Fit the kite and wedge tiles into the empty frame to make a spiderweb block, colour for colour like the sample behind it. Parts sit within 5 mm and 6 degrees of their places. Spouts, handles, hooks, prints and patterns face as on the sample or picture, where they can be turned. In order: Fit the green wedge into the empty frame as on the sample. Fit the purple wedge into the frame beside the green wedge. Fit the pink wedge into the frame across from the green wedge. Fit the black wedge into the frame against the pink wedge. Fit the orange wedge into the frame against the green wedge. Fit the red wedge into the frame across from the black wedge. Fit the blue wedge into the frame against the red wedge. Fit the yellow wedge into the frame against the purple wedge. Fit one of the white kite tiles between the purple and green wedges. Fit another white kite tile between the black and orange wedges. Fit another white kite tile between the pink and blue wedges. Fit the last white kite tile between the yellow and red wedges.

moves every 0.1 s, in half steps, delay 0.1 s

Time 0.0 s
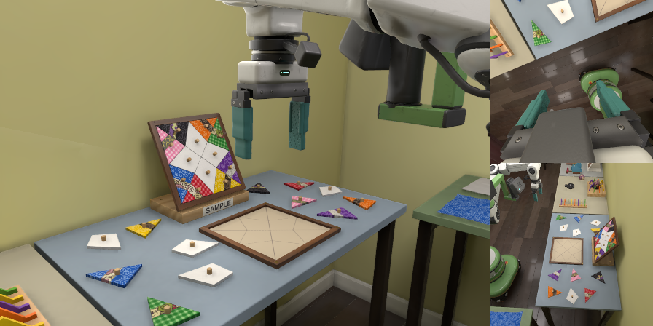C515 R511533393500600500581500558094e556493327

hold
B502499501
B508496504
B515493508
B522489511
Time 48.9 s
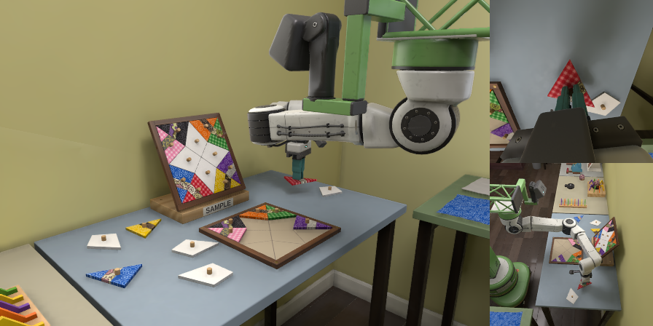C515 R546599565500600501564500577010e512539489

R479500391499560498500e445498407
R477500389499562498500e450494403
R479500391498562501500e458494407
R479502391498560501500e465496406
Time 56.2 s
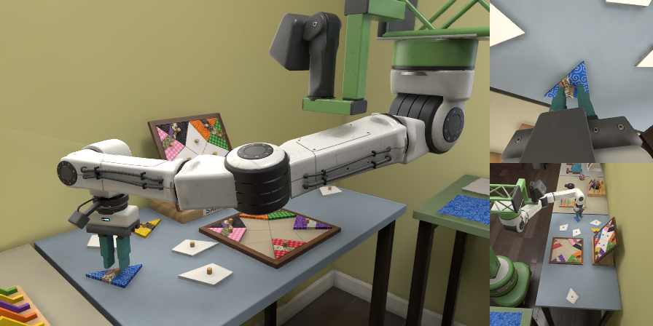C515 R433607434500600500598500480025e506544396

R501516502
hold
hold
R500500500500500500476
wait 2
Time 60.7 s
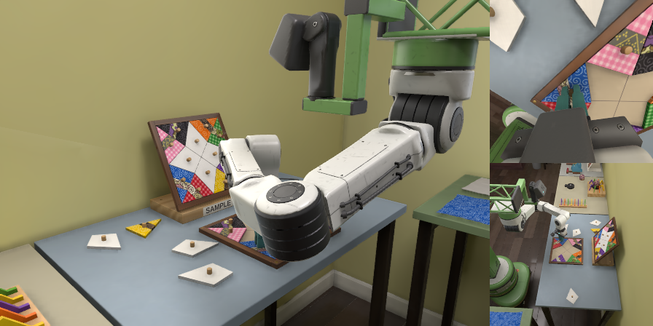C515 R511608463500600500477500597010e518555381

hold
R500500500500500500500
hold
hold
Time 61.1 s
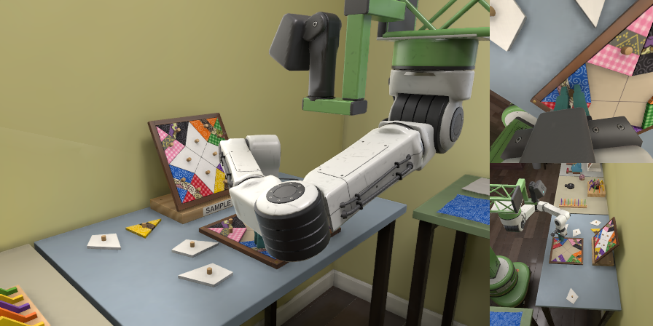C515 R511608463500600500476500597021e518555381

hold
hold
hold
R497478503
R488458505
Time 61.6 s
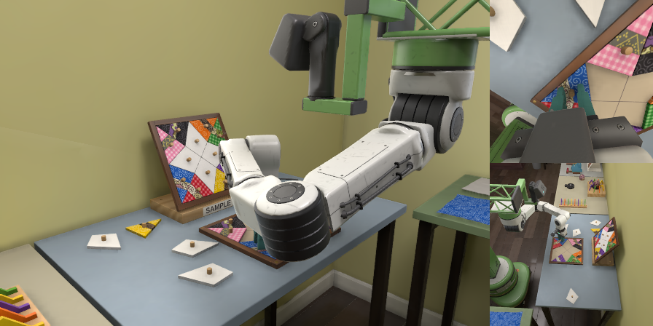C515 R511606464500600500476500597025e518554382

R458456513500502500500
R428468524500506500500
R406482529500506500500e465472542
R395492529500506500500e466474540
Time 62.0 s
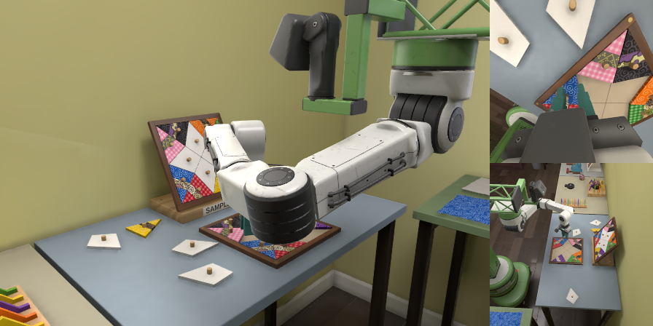C515 R498599468500600500479500598025e512549387

R389498528500506500500e467478545
R389500528501506502500
R389500528501508502500
R390500530500508503500
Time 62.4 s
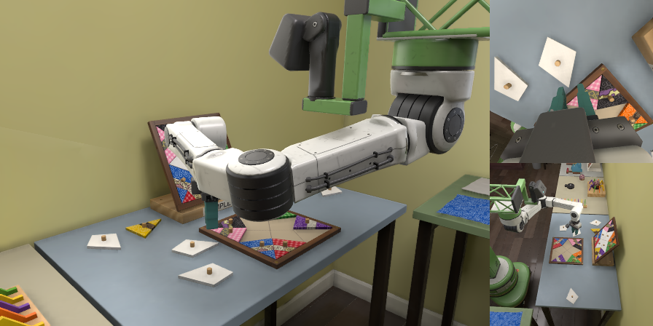C515 R475599474501600500484500599025e505545398

R392500534500506503500
R393500538498506501500e469478577
R395500544500506500500e469476592
R398500550500506503500e474480600
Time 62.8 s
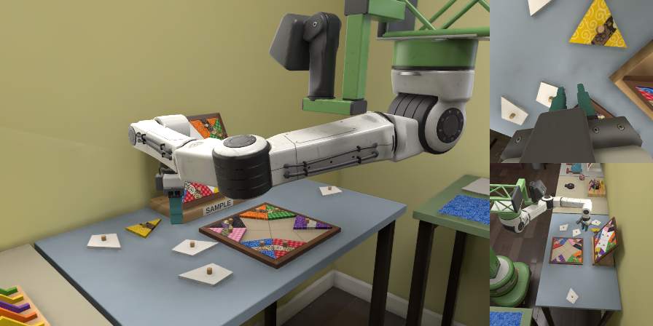C515 R452599482501600500489500599025e499541415

R406504553500506503500e480484608
R416506553500506503500
R436516540500506503500
R460522527
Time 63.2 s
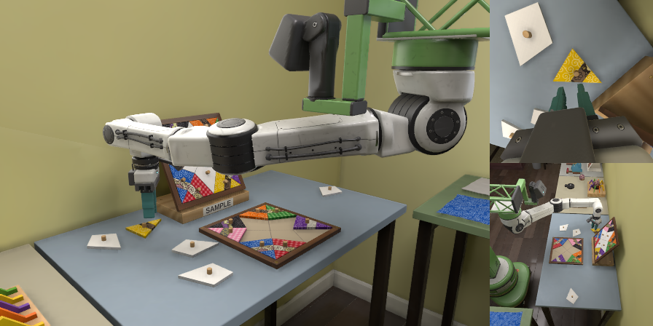C515 R435600492501600500493500600025e496539437

R479518513
hold
hold
hold
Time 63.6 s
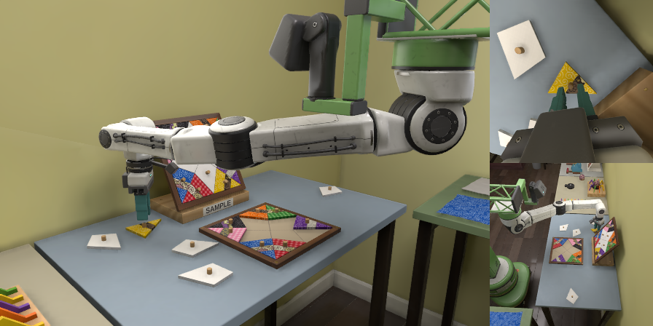C515 R432603494500600500494500600025e496539442

R500514497
R499526496
R500530497
R500526500
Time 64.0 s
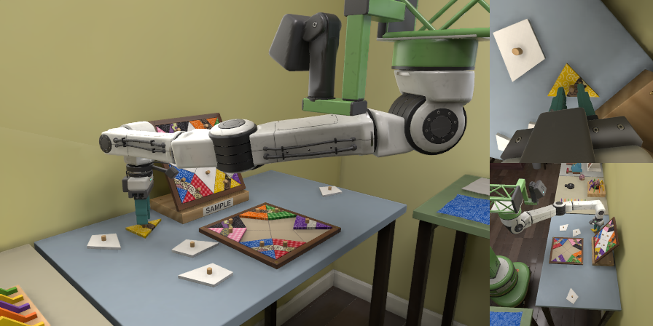C515 R432607494500600500494500600025e496542442

R500516500
hold
hold
R500500500500500500475
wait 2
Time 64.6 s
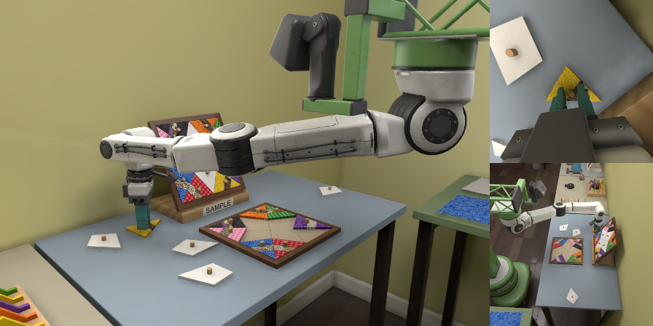C515 R432609494500600500494500600025e497543443

hold
hold
hold
hold
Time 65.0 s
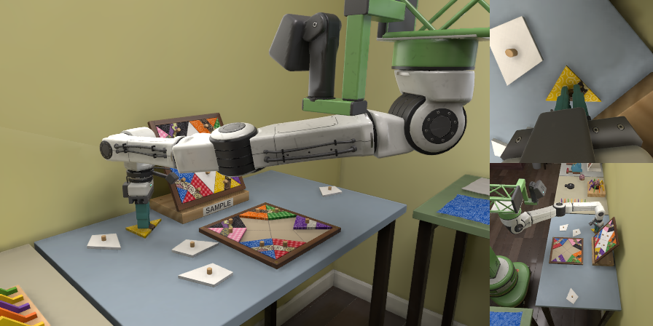C515 R432609494500600500494500600010e497543443

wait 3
R503478497
R506460492500502500500
R517450471500506500500
R535456448500510500500e499486411
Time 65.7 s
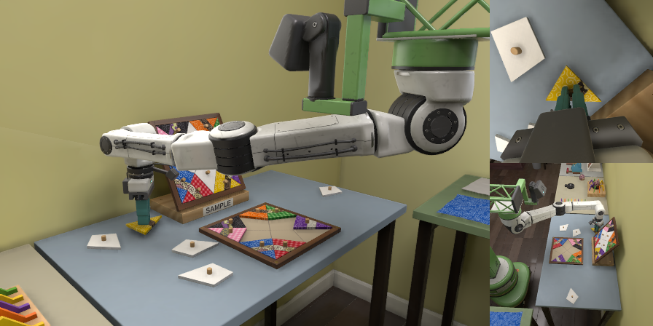C515 R433604492499600500495500600010e496540437

R555472433502512499500e507494384
R575488431500514497500
R588498439500514497500
R595500451499516498500
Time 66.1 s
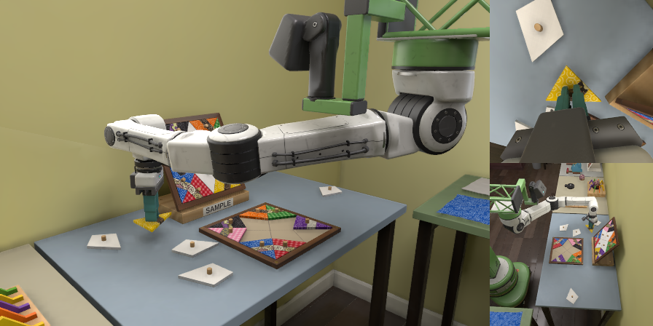C515 R445599479499600500504500600010e499541413

R602500461499516498500e531512414
R605500471500516497500e530506425
R608500480500516497500
R609500487500516497500
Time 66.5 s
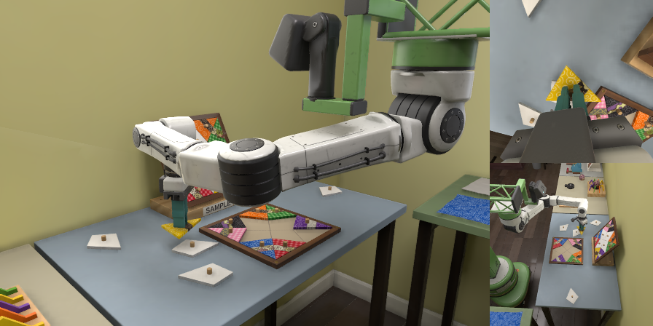C515 R466599471499600500515500599010e505543397

R611500493499516498500
R611500499499516498500
R609500506502516499500e514508480
R609500508502516499500
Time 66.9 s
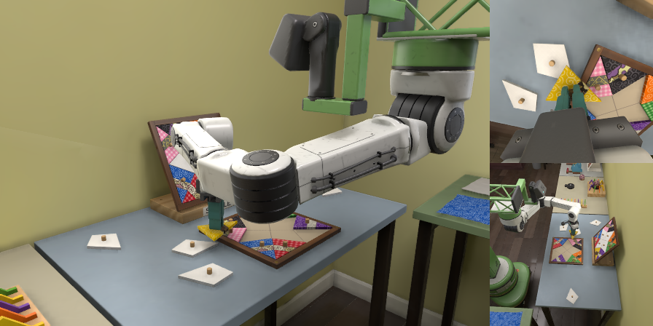C515 R489599470499600500527501596010e510546390

R610500513500516497500
R608500517499516498500
R608500523499516498500
R606500524500516497500e484510536
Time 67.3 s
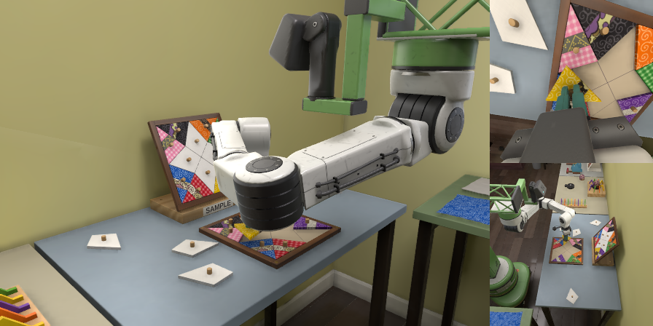C515 R512599473499600500537500593010e509549392

R604500528502516499500e478508548
R601500531500514500500e472506562
R596504533500514500500e465486579
R584512532499514498500e465484581
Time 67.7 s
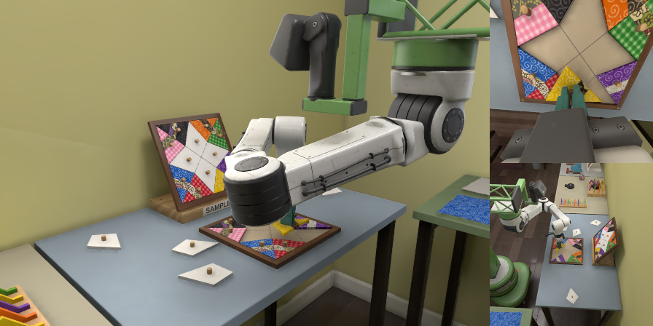C515 R533599479499600500547500588010e503548405

R559522525500510497500
R533530516
R515520508
hold
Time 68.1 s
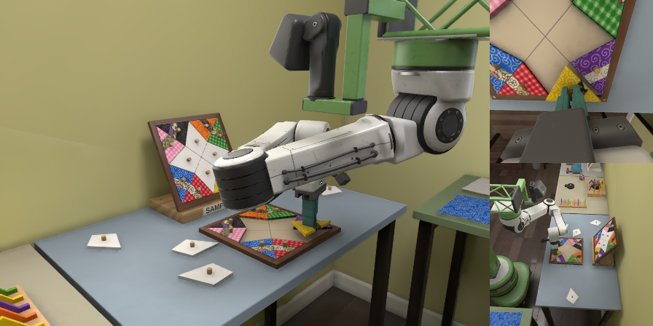C515 R544604484500600500552500585010e501551414

R500500500
hold
hold
R500508500500502500500
R500518500
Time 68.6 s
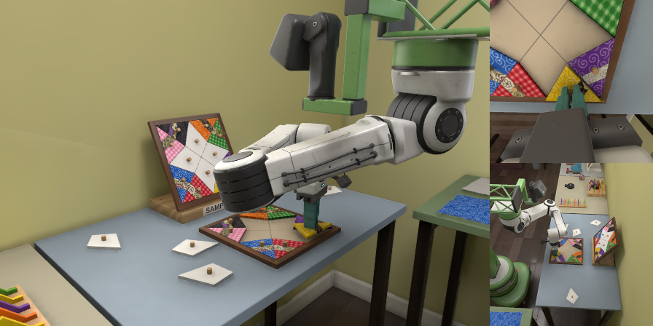C515 R545605484500600500552500585010e501551414

R502518499
R503510500
R503504500
hold
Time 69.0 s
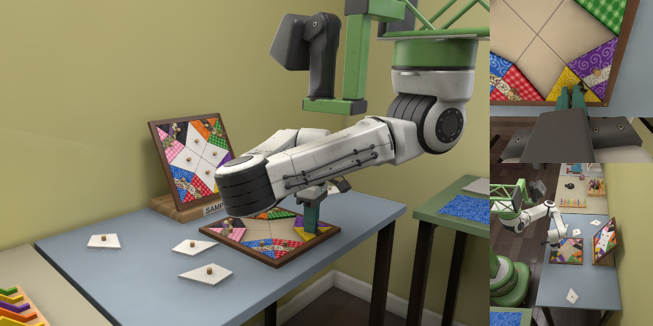C515 R545608484500600500553500585010e502553413

R500500500
hold
hold
R500500500500500500515
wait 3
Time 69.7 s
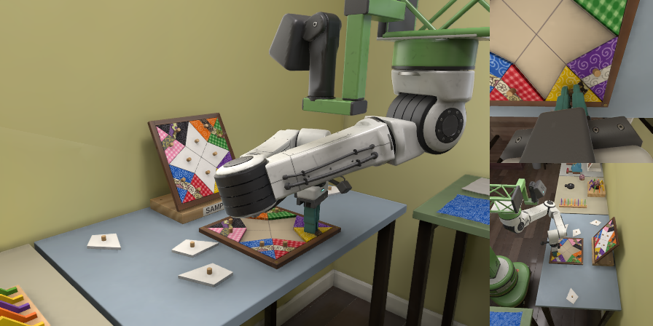C515 R545608484500600500553500585015e502553413

hold
hold
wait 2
R497480500
R489462496
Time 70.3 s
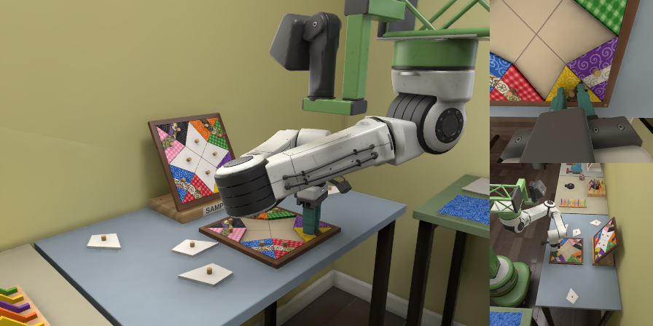C515 R545608484500600500553500585025e502552413

R464458489
R436464485
R413478480
R404490478e518470433
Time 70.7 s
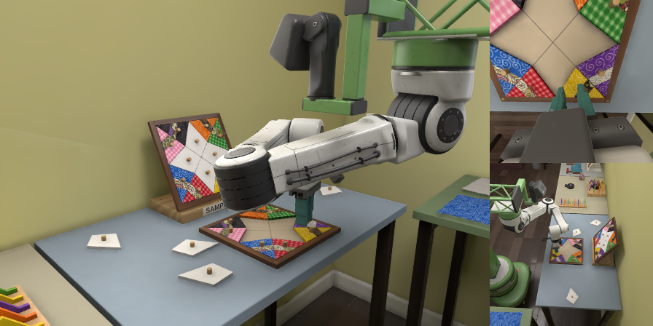C515 R535599482500600500553500585025e503546404

R398498475
R398500475
R398500475
R397498476
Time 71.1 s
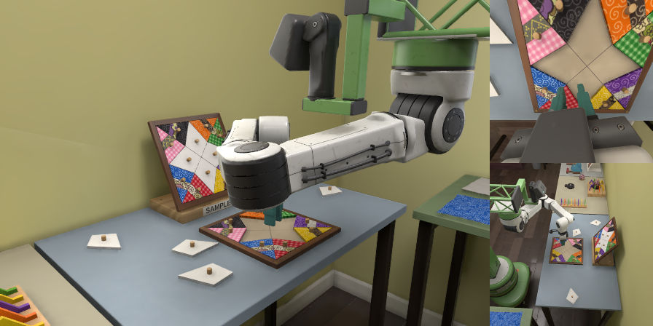C515 R514599476501600500553500585025e507542393

R397500476e508484479
R398500475
R398500475500500503500e503500495
R399500476e502508499
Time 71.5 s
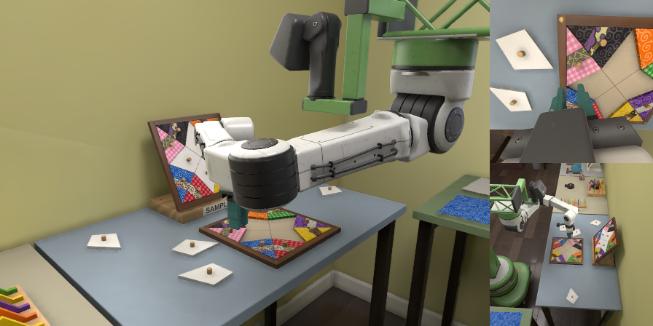C515 R492599471501600500553499585025e508540390

R404502478
R413506480
R436516485
R460522490
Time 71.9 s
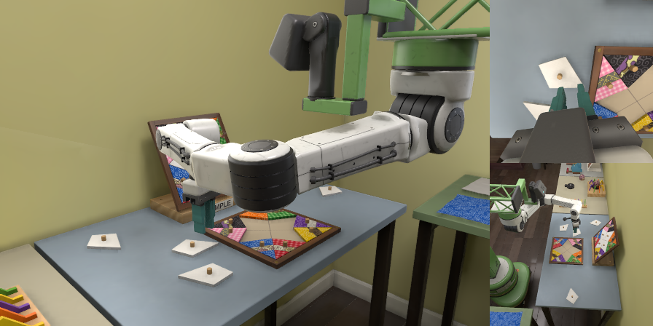C515 R472600467500600500553500585025e507542392

R482516497
R494506500
hold
hold
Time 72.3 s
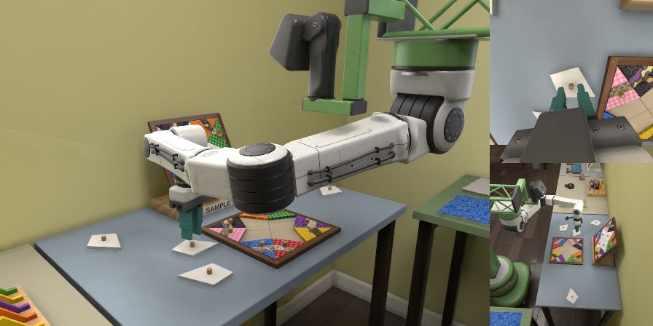C515 R469603466500600500553500585025e507543393

hold
R503510500
R503522500
R503528500
R502526499
